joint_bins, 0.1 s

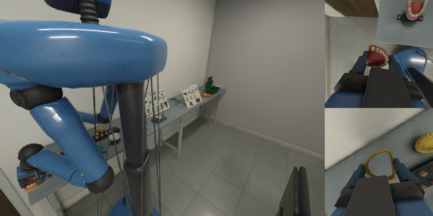R joints 0 19 75 -19 -77 50, 614 -286 945, 28 -32 -91, -74 -67 0, 86. L joints 2 -29 137 0 -83 -35, 343 223 1019, 42 1 -91, -50 -83 -24, 62. Torso joints 832. Base. Camera -374 491 1622, 22 -88 -41, -97 -25 1

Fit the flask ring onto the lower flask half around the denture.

128 128 128 128 128 128 206 128 128 128 128 128 128 155 128 128 128 128
